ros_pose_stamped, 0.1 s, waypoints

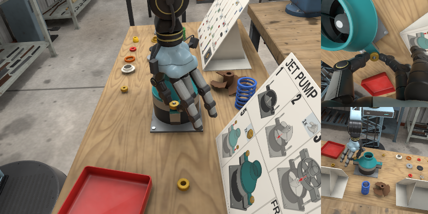R 828 -173 121, 0 0 -100, 63 -78 0, 21, tips 0 -24 175, 30 104 172, 0 20 177, -30 104 172. Base. Camera 775 -712 536, 2 78 -62, 99 -10 -9
pose: {position: {x: 0.8285, y: -0.1733, z: 0.1207}, orientation: {x: -0.942, y: -0.335, z: 0.000, w: 0.002}}
gripper: {position: 0.0209}
thumb: {thumb_x: 0.0000, thumb_y: -0.0238, thumb_z: 0.1749}
index: {index_x: 0.0303, index_y: 0.1036, index_z: 0.1717}
middle: {middle_x: 0.0000, middle_y: 0.0204, middle_z: 0.1770}
ring: {ring_x: -0.0303, ring_y: 0.1042, ring_z: 0.1719}
base: {forward: 0.0000, left: 0.0000, turn_left: 0.000}

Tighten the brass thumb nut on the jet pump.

pose: {position: {x: 0.8284, y: -0.1722, z: 0.1210}, orientation: {x: -0.978, y: -0.207, z: 0.001, w: 0.002}}
gripper: {position: 0.0059}
thumb: {thumb_x: 0.0000, thumb_y: -0.0204, thumb_z: 0.1740}
index: {index_x: 0.0303, index_y: 0.1046, index_z: 0.1712}
middle: {middle_x: 0.0000, middle_y: 0.0148, middle_z: 0.1754}
ring: {ring_x: -0.0303, ring_y: 0.1036, ring_z: 0.1720}
base: {forward: 0.0004, left: 0.0000, turn_left: 0.000}
